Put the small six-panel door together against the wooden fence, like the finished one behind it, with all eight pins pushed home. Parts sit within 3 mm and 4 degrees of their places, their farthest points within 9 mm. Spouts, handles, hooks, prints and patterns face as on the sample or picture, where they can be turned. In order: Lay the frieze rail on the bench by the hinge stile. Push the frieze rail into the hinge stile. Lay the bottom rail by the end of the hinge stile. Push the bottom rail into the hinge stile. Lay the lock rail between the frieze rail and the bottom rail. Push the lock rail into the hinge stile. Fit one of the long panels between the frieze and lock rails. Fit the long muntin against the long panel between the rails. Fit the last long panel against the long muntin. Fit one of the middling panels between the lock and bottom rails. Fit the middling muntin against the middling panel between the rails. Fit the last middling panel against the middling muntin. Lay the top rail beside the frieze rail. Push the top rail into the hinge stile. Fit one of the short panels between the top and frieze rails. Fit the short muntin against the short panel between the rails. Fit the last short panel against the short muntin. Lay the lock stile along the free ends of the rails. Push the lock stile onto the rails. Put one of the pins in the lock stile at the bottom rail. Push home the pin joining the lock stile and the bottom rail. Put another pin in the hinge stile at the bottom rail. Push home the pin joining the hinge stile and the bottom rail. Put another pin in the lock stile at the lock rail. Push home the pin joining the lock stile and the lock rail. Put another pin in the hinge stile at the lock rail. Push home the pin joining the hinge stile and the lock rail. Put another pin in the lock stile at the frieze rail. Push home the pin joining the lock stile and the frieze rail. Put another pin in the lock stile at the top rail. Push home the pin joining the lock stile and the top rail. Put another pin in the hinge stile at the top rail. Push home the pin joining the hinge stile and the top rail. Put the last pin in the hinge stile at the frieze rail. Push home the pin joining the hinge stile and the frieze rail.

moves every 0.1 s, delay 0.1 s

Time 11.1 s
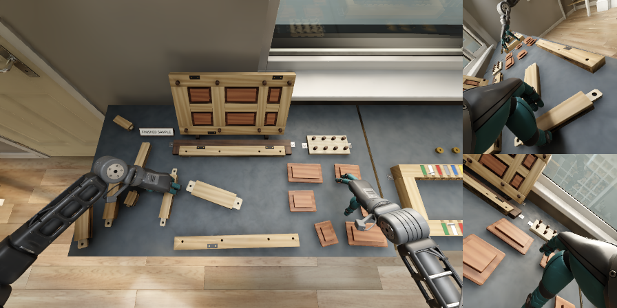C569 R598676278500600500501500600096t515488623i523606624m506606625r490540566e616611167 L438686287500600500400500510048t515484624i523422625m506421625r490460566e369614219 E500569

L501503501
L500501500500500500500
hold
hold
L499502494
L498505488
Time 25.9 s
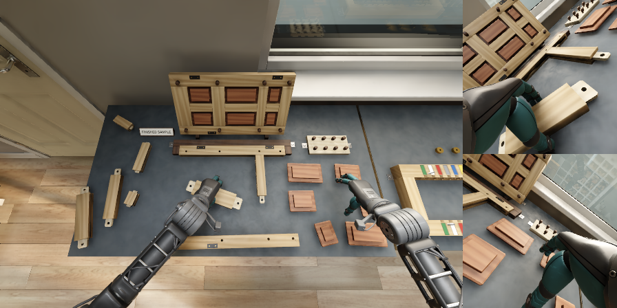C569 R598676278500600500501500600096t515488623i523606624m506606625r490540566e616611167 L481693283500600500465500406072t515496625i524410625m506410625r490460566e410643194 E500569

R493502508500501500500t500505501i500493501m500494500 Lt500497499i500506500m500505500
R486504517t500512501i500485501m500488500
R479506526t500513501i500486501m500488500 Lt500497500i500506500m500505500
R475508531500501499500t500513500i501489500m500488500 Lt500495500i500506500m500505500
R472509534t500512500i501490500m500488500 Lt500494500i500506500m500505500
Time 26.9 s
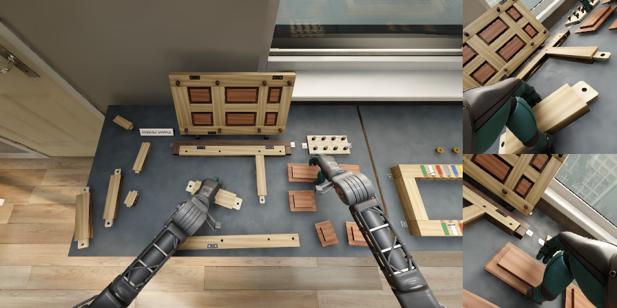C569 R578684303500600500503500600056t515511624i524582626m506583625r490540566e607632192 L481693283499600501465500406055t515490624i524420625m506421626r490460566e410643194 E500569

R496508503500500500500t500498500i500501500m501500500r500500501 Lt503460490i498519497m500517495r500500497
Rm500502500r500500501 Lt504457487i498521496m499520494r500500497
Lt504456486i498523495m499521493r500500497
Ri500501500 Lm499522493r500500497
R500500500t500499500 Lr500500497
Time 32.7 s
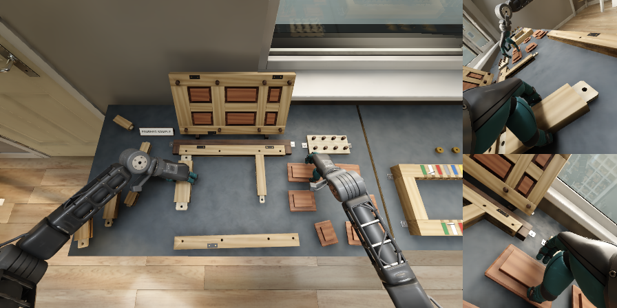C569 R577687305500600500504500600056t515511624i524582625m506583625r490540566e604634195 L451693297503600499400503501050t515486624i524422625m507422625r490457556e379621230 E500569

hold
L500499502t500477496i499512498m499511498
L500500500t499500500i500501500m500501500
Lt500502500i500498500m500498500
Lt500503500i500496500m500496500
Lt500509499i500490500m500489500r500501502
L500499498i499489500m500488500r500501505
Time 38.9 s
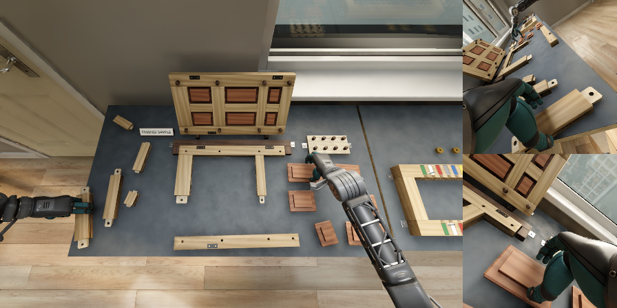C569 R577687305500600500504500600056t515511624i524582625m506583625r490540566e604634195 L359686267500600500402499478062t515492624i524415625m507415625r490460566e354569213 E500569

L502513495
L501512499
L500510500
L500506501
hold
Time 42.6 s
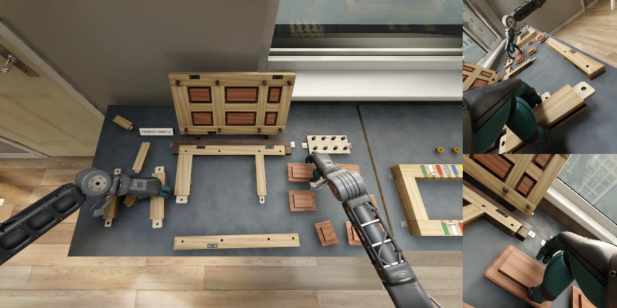C569 R577687305500600500504500600056t515511624i524582625m506583625r490540566e604634195 L434681282503600500400503492038t515480624i524426625m506427625r490458556e361600216 E500569

L554499513500502500500
L554499514500502500500
L554499513501503500500
L555500513501503500500
L552502512500503499500
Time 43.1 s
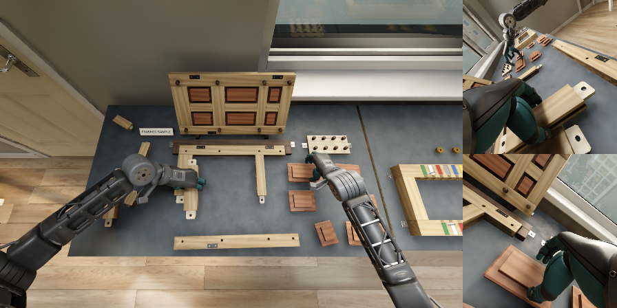C569 R577687305500600500504500600056t515511624i524582625m506583625r490540566e604634195 L464681289503600500400503497038t515480624i524426625m506427625r490458556e377621228 E500569

L547506512500502499500
L535511509500502500500
L520516505
L507514501
L501507500
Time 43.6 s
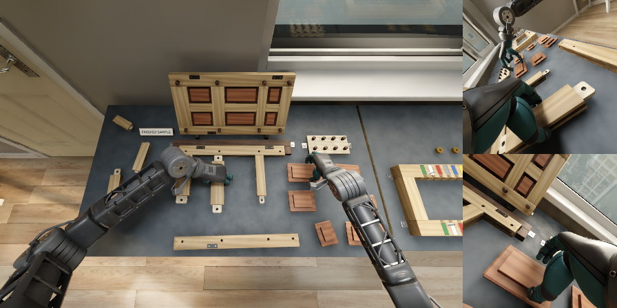C569 R577686305500600500504500600056t515511624i524582625m506583625r490540566e604634195 L486686294503600500400503501038t515480624i524426625m506427625r490458556e394630238 E500569

hold
hold
hold
L499505500
L499511500
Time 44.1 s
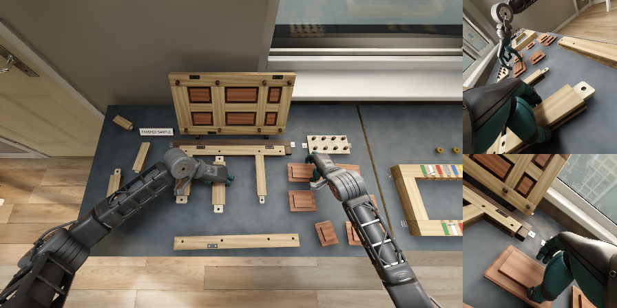C569 R577687305500600500504500600056t515511624i524582625m506583625r490540566e604634195 L486688294503600500400503501038t515480624i524426625m506427625r490458556e395631238 E500569

L499513500
L499510500
L499506500
hold
hold
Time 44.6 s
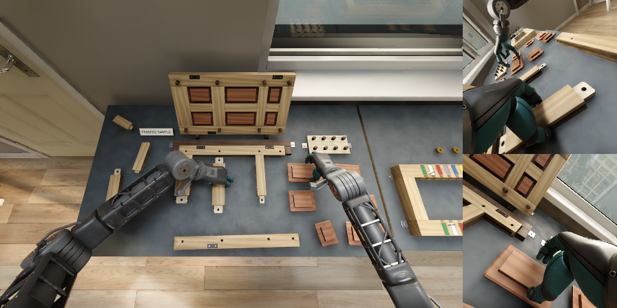C569 R577687305500600500504500600056t515511624i524582625m506583625r490540566e604634195 L486693294503600500400503501038t515480624i524427625m506427625r490458556e396632237 E500569

R494501498501500500500 L499500500
R488503497502500500500 L499498501500501500500
R490507497502500500500 L499498504t503460485r500499500
R496509499 L500499507
R500506500 L501499508
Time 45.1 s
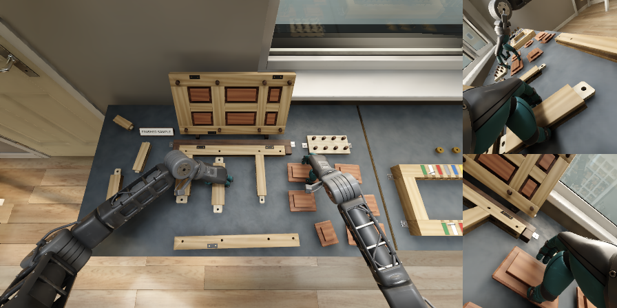C569 R573688304500600502504498600056t515511624i524582625m506583625r490540566e602635194 L485692295503600500400503502038t515480624i524426625m506427625r490457556e396632238 E500569

L501499507
L500499504
hold
hold
L500499501t501479495i499512498m500511498
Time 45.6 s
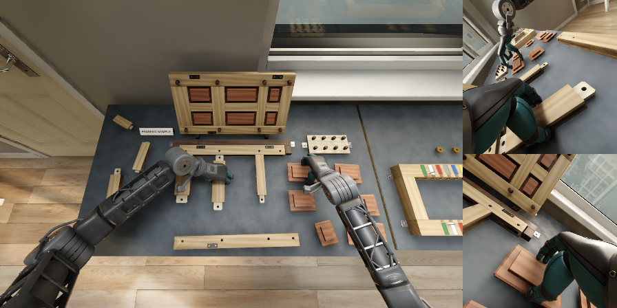C569 R573689304500600502504498600056t515511624i524582625m506583625r490540566e601636194 L486692297503600500400503502038t516480624i524426625m506427625r490457556e397632239 E500569

Rm500499501 L500500500t499500500i500501500m500501500
Lt500502500i500498500m500498500
Lt500503500i500496500m500496500
Rm501500500 Lt500509500i500490500m500490500r500501502
Rt500501500 L500499498t500509500m500490500r500502506
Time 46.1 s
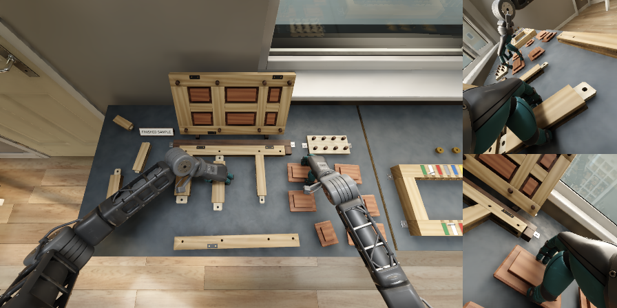C569 R573689304501600502504498600056t515511624i524582625m506582625r490540566e601636193 L486692297503600500400503502046t516484624i524423626m507423625r490457556e397632239 E500569

L500500488t500505500i500497500m500496500r500503507
Rm500501500 L500501476500500501500t499500500r500502506
L500501463t500498500r500501504
Rt499502501 L500501455500499501500m500501500r500500503
L500501451500499501500
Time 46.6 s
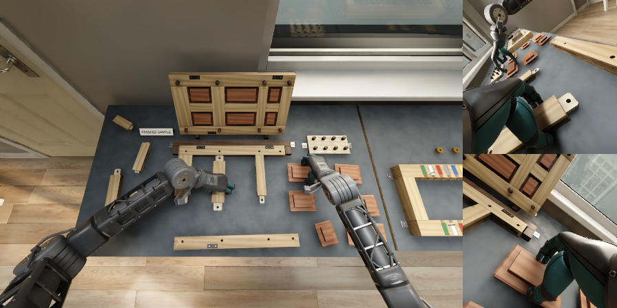C569 R573689304500600502504498600056t515511624i524582625m507582625r490540566e601636193 L486692285502600500400502502057t515489624i524418626m507417625r490460565e393632234 E500569

L499500451500500501500
L494500458500500501500
L486500469
R500502500t500501499i500498500m500498500 L480501484
Rt501506499i500496500m500496500r500500498 L478500498
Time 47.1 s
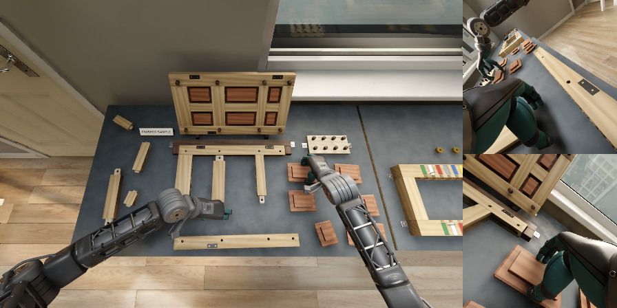C569 R573689304500600502504498600056t515512625i524582625m507582625r490540566e601636193 L481693264501600501400501501057t515489624i524418626m507417625r490460566e383629221 E500569

Rt501511499i500494500m500494499r500500497 L485500509
Rt501509499i500497499m500497499r500500497 L493500514
Rt501506500i499500500r500500497 L498500516
Ri500497500m500497500r500500497 L498500519500500501500
Rt500503500i500497500m500497500 L499499523
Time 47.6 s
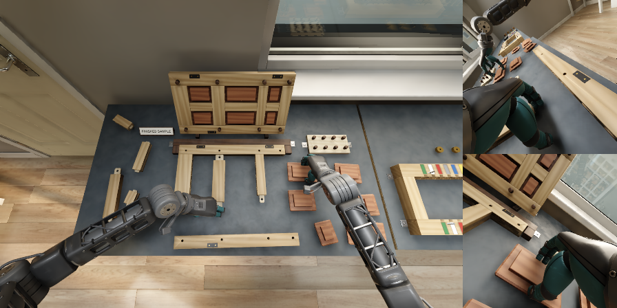C569 R573689304500600502504498600050t515514624i523579625m507579625r490541562e601635194 L476693267501600499400501502057t515489624i524418626m510416625r490460566e380625221 E500569

Rt500502500r500501499 L499499525m495502500
Rt500501500i500498500m499498500r500501501 L498499525m494504500
Rr500500502 L497499524m493505500
Rm500499500 L498499519
Rt500501500i500499500r500499502 L499499513m493506500
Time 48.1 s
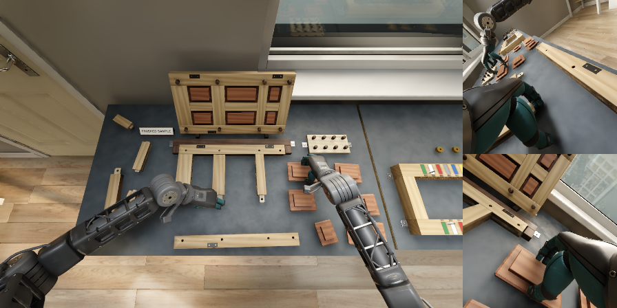C569 R573689304500600502504498600050t515514624i524578625m506579625r490541562e601635194 L476693274500600498400500504058t515489624i524418626m510415625r490460566e382626226 E500569

L500499505m493506500
L500499500m492506499
Rr500500501 L499499500
Rt500501500
Rr500500501 L499500505
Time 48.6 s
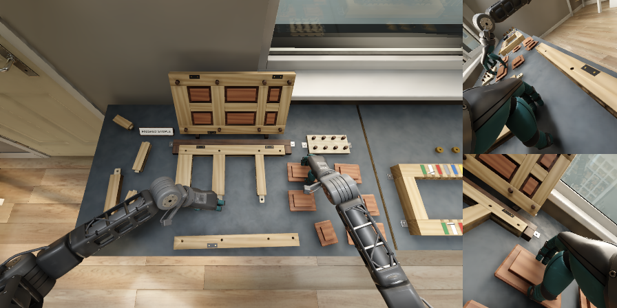C569 R573689304500600502504498600050t515513624i524578625m507578625r490540564e601636194 L476693272500600499400500503056t515489624i524418626m504418625r490460566e382626224 E500569

hold
Rt500502500i500498500 L499499505t500495500i500505500m500506500
R500501501t500507500i499496500m500496500 L499499502i500502500m502502500
Rt501513499i499494499m500494499r500500497 L499497499t500490499i499504499m502504499r500499498
Rt501515498i499493499m499493499 L500488498t501485498i499507499m501508498r500500497
Rt501517498i500492499m499493499r500500497 L499477499500498500500i499507499m500508499r500500497
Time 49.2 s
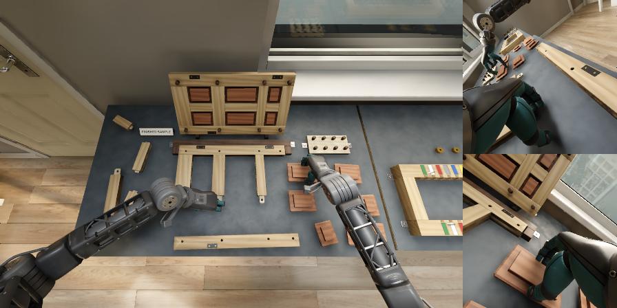C569 R573689304500600502504498600048t515513625i523577625m507577625r490540564e601636193 L476692272500600500400500502047t515483624i524421625m506421625r490460565e381626224 E500569

Ri500492499m500492499r500500497 L494474503500493500500t499506501i500499501m500498501r500500502
Rt501514498i499491499m500492498 L489478507500487500500i501496501r500500503
Ri499492499r500501497 L486487508500483500500t499510501
L484495509500481500500
L484499510500481499500
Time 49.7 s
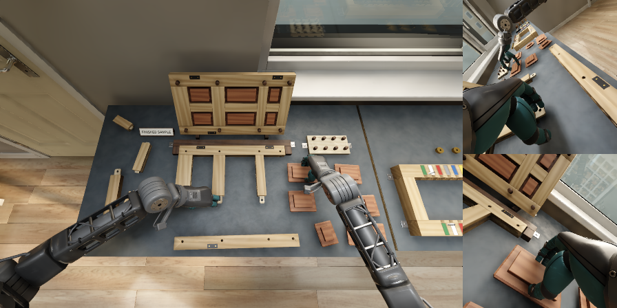C569 R573689304500600502504498600043t515516624i524575625m506575625r490541559e601636193 L472681274500600500401500485046t515483624i524423626m506422625r490460566e376621221 E500569

Rr500501498 L484500510500481500500
L484500510500481500500
L484501510500481500500
L484501510500481500500
L485500510500481500500
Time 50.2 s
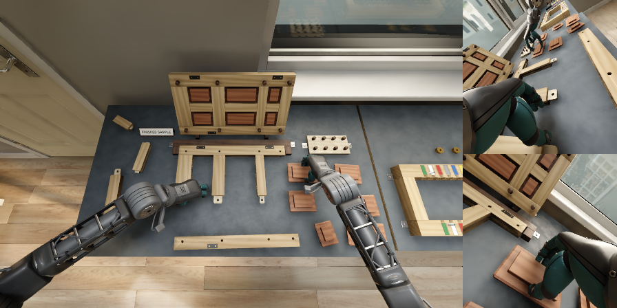C569 R573689304500600502504498600043t515516624i524575625m506575625r490542556e601635193 L464681280500600500413500451047t515484624i524423626m506422625r490460566e373619214 E500569

L484500510500481500500
R500500499 L484500510501481500500
R500490499 L484500510501481500500
R498478498e507495500 L484500510500481500500
R489472493 L485500511500481500500
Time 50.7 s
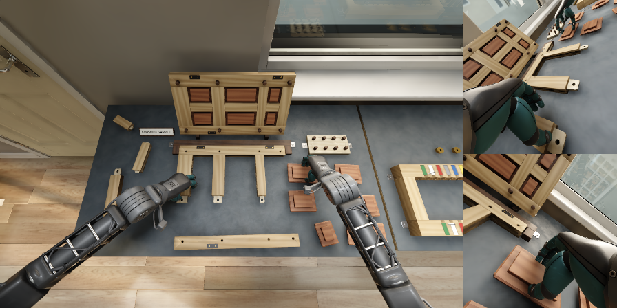C569 R573688304500600502504498600043t515516624i524575625m506575625r490542556e602635193 L455681285500600500435500424047t515484624i524423626m506422625r490460566e373620206 E500569

R478474486 L485500511500481500500
R465485478 L484500510500482500500
R457495473 L483500510500482501500
R455499471500499500500 L483500511500481501500
R456499471 L484500511501481500500
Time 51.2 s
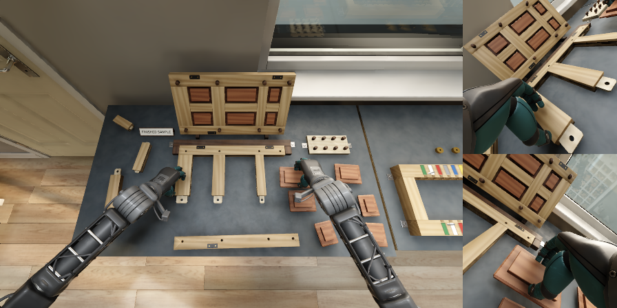C569 R559678296501600502504498600043t515516624i524575625m506575625r490542556e598636189 L447681291500600500465500406047t515484624i524423626m506422625r490460566e378625200 E500569

R456500471 L485500510501481500500
R455500471500499501500 L484500510500481500500
R455500471 L484499511500481500500
R455500472e476503486 L485500511500481500500
R455499472 L485500511500481501500
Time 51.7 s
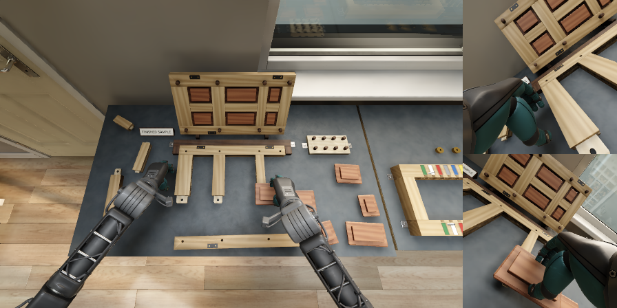C569 R535678280500600502503498600043t515516624i524575625m506575625r490542556e585639179 L438681297501600500501500400047t515484624i524423626m506422625r490460566e387632196 E500569

R456499472500499500500 L484500511500481501500
R456501471 L484499511500481500500
R459505473 L484500510500481500500
R472517481 L484500511501482500500
R486526491 L484500511501482500500
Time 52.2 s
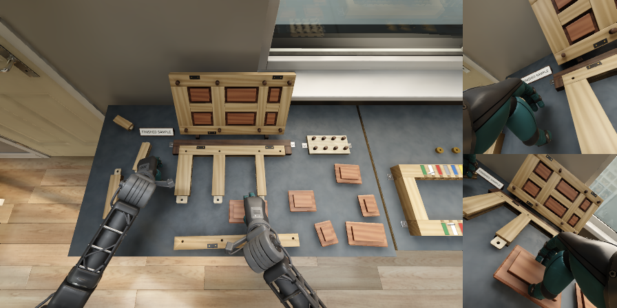C569 R511679265500600502502498600043t515516624i524575625m506575625r490542556e571639171 L430681302501600500536499407047t515484624i524423626m506422625r490460566e397638198 E500569

R496526498 L485500511500481500500
R499519500 L485499511500481501500
R500510500 L484499511500481501500
Rt500515498r500501500 L484500510500481500500
R501501500 L484500510500481500500
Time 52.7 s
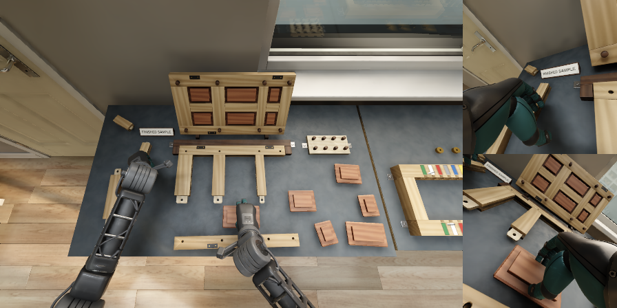C569 R508690263500600502502498600043t515516624i524575625m506575625r490542556e569639170 L421681308500600500566500425047t515484624i524423626m506422625r490460566e407643203 E500569

L484500511500481500500
L484500511500481500500
R500501500500499500500 L484500510500482500500
L485500510500482500500
L485501510500483501500e508500521
